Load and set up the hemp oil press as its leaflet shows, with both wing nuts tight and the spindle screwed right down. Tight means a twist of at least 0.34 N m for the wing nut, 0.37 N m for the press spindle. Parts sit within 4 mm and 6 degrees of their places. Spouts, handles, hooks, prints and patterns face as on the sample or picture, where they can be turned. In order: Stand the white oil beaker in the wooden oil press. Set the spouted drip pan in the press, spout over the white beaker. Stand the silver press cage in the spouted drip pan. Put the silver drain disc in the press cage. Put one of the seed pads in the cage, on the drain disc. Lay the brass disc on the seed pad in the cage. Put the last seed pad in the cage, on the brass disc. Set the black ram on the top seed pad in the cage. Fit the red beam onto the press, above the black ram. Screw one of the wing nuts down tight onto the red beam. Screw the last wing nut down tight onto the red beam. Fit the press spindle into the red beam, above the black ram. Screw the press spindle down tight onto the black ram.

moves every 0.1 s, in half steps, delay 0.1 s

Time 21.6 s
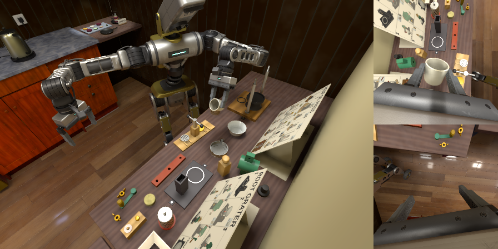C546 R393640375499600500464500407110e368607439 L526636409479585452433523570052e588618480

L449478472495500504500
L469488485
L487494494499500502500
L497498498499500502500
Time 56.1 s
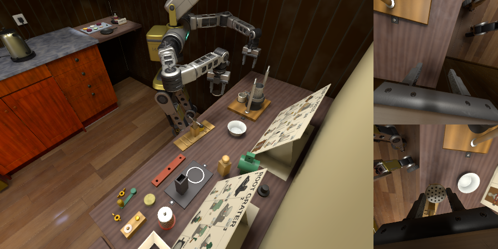C546 R540661468499600500593500463051e482609421 L605674559500600501424500565065e565615619

R593492585502502500500e624476548
R593492585502502498500e616480560
R595490585500504498500e606488566
R595490581e597488575
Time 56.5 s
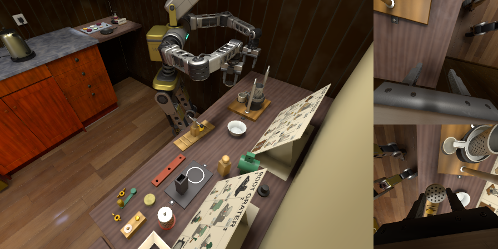C546 R560660488499600500592501461051e510604431 L605674559500600501424500565065e565615619

R595490575500502498500
R596484551
R595480523502504498500
R593476483
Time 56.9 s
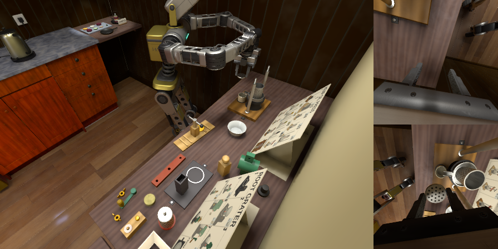C546 R581657502499600500592501460051e530602448 L605674559500600501424500565065e565615619

R592476451500502498500
R582488441500502498500
R566506444
R544526456498502498500
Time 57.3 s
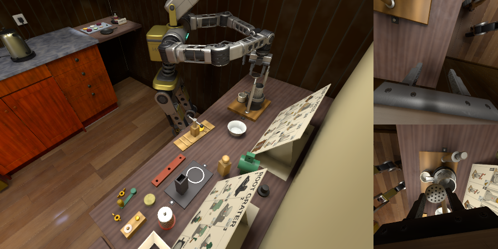C546 R599654494499600501591501458051e536602457 L605674559500600501424500565065e565615619

R525538473
R511534486
R504522492
R502510496
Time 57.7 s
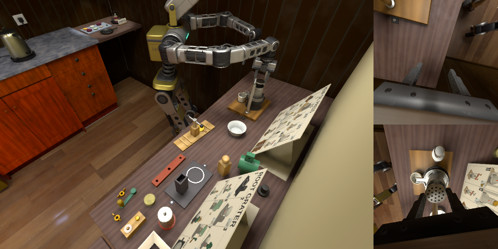C546 R604660489499600500590501457051e538606460 L605674559500600501424500565065e565615619

R500504498
hold
hold
hold
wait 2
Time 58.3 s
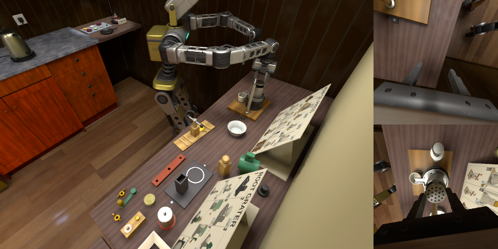C546 R604662489500600500590500457051e538606460 L605674559500600501424500565065e565615619

R500508500
R500516502
R498520502
R500516502
R500510498
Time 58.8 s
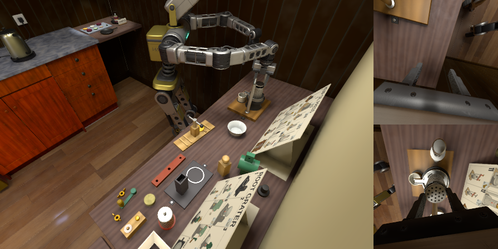C546 R604665489500600500590500457051e538608460 L605674559500600501424500565065e565615619

R500506500
hold
hold
hold
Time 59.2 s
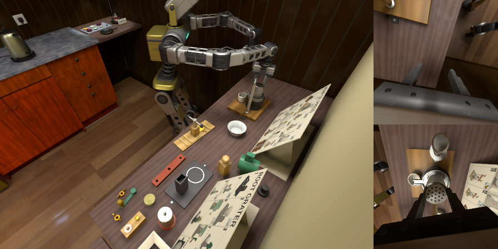C546 R604667489500600500590500457051e538609460 L605674559500600501424500565065e565615619

R500500500500500500512
hold
hold
hold
hold
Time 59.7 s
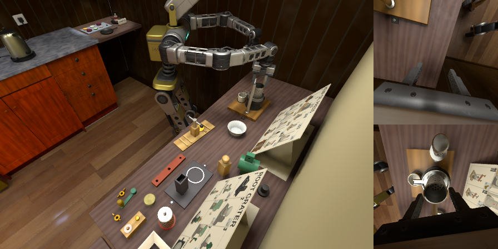C546 R604667489500600500590500457063e538609460 L605674559500600501424500565065e565615619

hold
hold
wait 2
R500468500 L514484513
R500434500 L529464527500500500503
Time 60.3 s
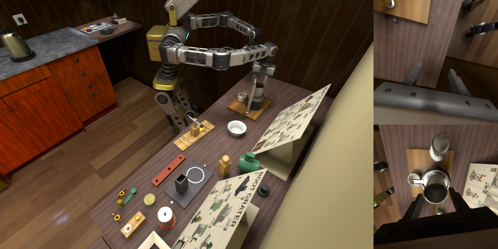C546 R604667489500600500590500457063e538609460 L605674559500600501424500565065e565615619

R498406498 L541446541
R494398492 L548436546
R485408477 L548438546498500500500
R474428457 L541446541
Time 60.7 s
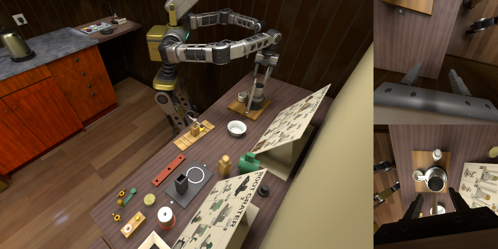C546 R603648488500600500590500457063e537600460 L614663568500600501424500565068e565610621

R457458429 L531462529
R447486412e441492424 L519478515
R447514412e439504426 L508490506
R453534424
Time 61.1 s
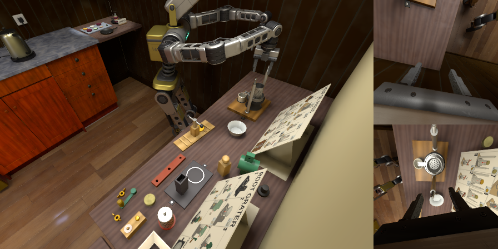C546 R595638474500600500590500457063e528596448 L621654574500600499424500565068e565606620

R466552445
R479560467
R490552486
R498538496
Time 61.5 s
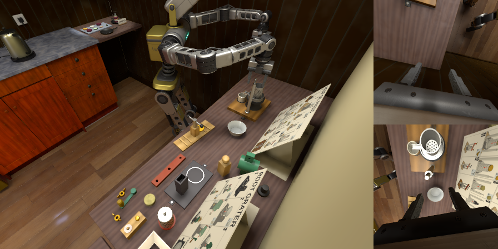C546 R587648461500600500590500457063e519601438 L621654574500600500424500565068e565606620

R502520500
hold
hold
hold
B501500497
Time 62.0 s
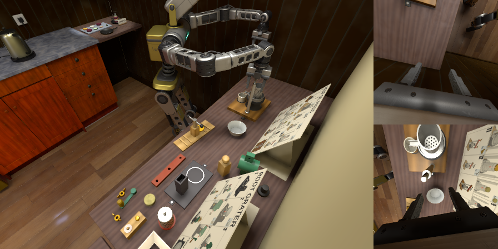C546 R587653461500600500590500457063e519603437 L621654574500600500424500565068e565606620

B504500489
B508500477
R500502498 L500500496 B512500466
B515499455
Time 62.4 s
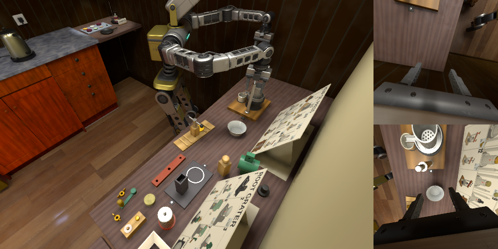C546 R584653455500600500588500453063e516603435 L624654567500600500427500569068e569606616

R498500498 B518499446
L502500498 B521499438
R500500498 L502500498 B524499432
R500502498500502500500 B525498427
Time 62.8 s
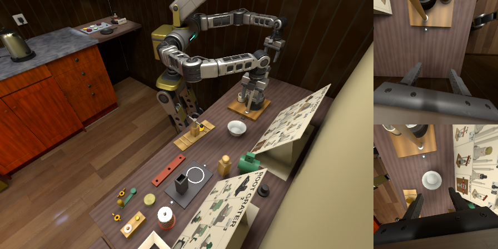C546 R573653434500600500579500438063e504603427 L633654537500600500440500580068e586606597

B525498425
B525498425
B525498426
B524498429
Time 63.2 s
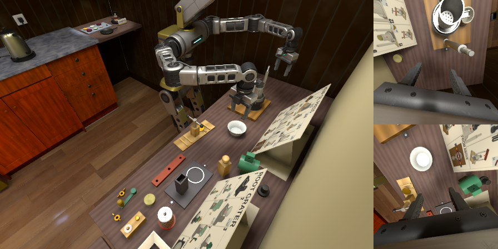C546 R554653410500600500562500421063e485603419 L635654496500600500460500592068e604606566

B522499435
R500498500 B520499442
R501498502 L500500503500500500500 B517499450
L501500502 B514500460
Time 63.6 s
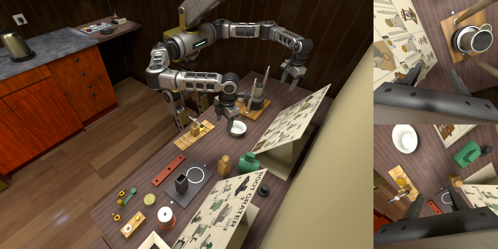C546 R534653393500600500545500411063e468603416 L631654462500600500479500598068e614606535

R501500502 B510500471
B506500482
R501498501500498500500 B502500492
R501500501 L500500503 B500500492
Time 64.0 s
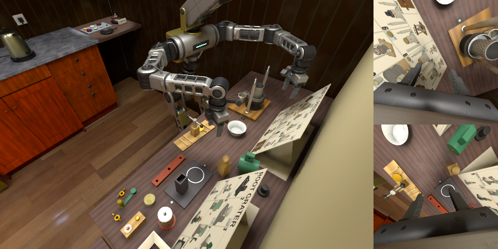C546 R526653388500600500538500407063e459603416 L627654449500600500487500599068e616606520

R501500501 L501500504 B500500481
R499500499 L499500499 B500500465
B500500452
R496500499 B500500443
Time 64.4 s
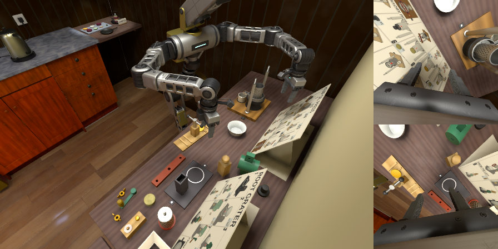C546 R518653387500600500533500406063e453603418 L623654442500600500493500600068e615606514

B500500436
L500500500 B500500430
R497500501500502500500 L498500499 B500500428
B500500428
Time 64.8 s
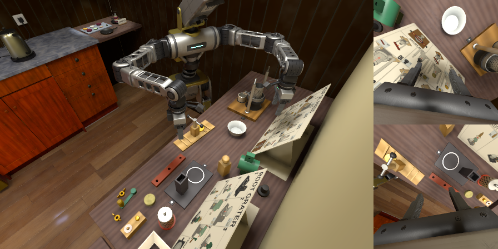C546 R484653387500600500511500401063e431603430 L599654417500600500515500599068e609606492

R500500500 B500500431
B500500437
B500500446
R502500501 B500500457
